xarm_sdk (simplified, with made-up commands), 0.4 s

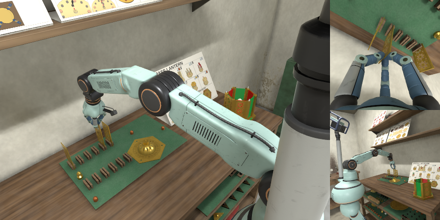R 759 98 964, 29 0 -96, -1 100 -1, 0, tips 0 -9 146, 5 3 145, -6 4 145. Base. Camera -61 406 1587, 61 -55 -57, -69 -72 -5
arm.set_servo_cartesian([759.2, 98.1, 964.4, -179.5, 17.1, -179.0])
arm.set_gripper_position(0)
arm.move_thumb(0.0, -9.1, 145.7)
arm.move_index(4.8, 3.5, 145.4)
arm.move_middle(-5.7, 3.6, 145.3)
base.move(0.0, 0.0, 0.0)

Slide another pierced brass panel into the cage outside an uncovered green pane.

arm.set_servo_cartesian([738.2, 95.9, 975.3, -180.1, 16.6, -181.6])
arm.set_gripper_position(108)
arm.move_thumb(0.0, 10.6, 133.6)
arm.move_index(-18.0, -10.6, 125.4)
arm.move_middle(17.8, -10.4, 125.6)
